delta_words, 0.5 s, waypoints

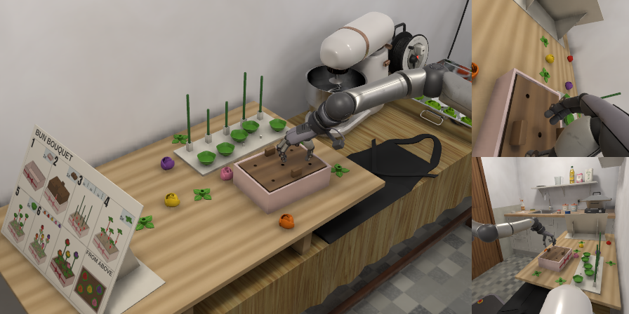R 182 922 1251, 3 98 17, -100 2 5, 48, tips 13 9 104, 20 70 105, 6 70 105, -8 34 55. Base. Camera 1167, 1 59 80, 100 -2 0

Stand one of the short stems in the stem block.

R up 5 tipaway 0 close 1t500500500i500499500m500501500r500500500 B500499500
